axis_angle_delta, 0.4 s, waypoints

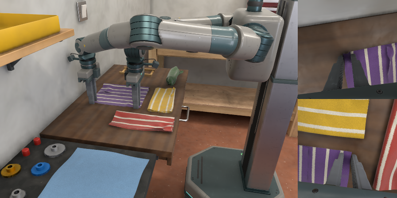R 526 275 823, 0 -5 -100, 1 100 -5, 19. L 736 274 823, 0 -5 -100, -1 -100 5, 19. Base. Camera 279 1210 1333, 18 -88 -45, -98 -20 1

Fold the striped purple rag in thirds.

right position: 0.1 -0.7 -0.2; rotation: -0.87 0.49 0.07 0.2; gripper: 1.5
left position: -0.1 -0.6 -0.2; rotation: -0.96 0.28 0.00 0.6; gripper: 1.5
